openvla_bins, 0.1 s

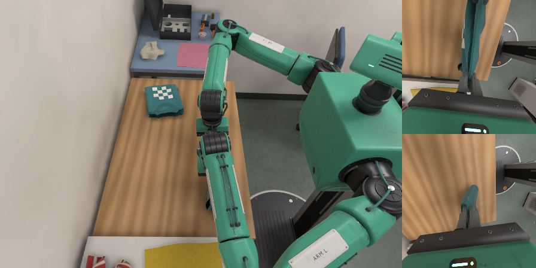R 45 42 1008, 6 70 71, 100 -4 -4, 4. L 51 157 914, 6 60 80, 100 -4 -5, 8. Base. Camera 999, 5 -65 -76

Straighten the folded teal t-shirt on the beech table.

127 125 125 128 126 130 1 128 126 125 129 126 129 17 128 128 128
